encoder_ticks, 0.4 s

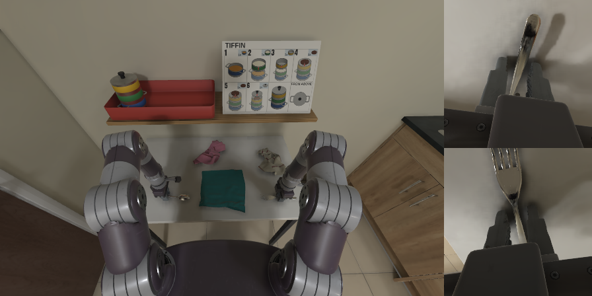R joints 19 45 33 90 1 12 -109, 410 -306 13, 0 0 -100, 100 0 0, 24. L joints 16 45 33 88 -1 14 75, 417 293 15, -1 0 -100, 100 2 -1, 27. Torso joints 709. Base. Head 0 48. Camera 22 0 833, 67 0 -74, 0 -100 0
2260,2558,2422,3072,2055,2185,803,24,2233,2558,2426,3050,2039,2213,2907,27,709,0,0,2048,2047,2594

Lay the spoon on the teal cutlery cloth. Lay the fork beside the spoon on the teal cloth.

2260,2563,2421,3068,2053,2186,804,0,2233,2559,2428,3050,2043,2205,2902,0,709,0,0,2048,2047,2594
